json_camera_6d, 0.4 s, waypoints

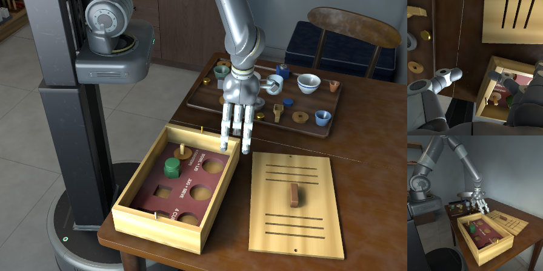R 103 -41 1338, 0 72 69, -15 69 -71, 55, tips 0 -40 164, 30 124 157, 0 38 165, -30 125 157. Base. Camera 936, 1 -77 -64
{"arm": {"position": [0.103, -0.041, 1.338], "rotation": [0.989, 0.107, -0.106, -0.151, 0.686, -0.712], "gripper": 0.055, "thumb": [0.000, -0.040, 0.164], "index": [0.030, 0.124, 0.157], "middle": [0.000, 0.038, 0.165], "ring": [-0.030, 0.125, 0.157]}, "base": [0.000, 0.000, 0.000]}

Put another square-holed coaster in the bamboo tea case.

{"arm": {"position": [0.222, -0.082, 1.411], "rotation": [0.946, 0.217, -0.243, -0.325, 0.631, -0.704], "gripper": 0.055, "thumb": [0.000, -0.040, 0.163], "index": [0.030, 0.124, 0.157], "middle": [0.000, 0.039, 0.165], "ring": [-0.030, 0.125, 0.157]}, "base": [0.000, 0.000, 0.000]}
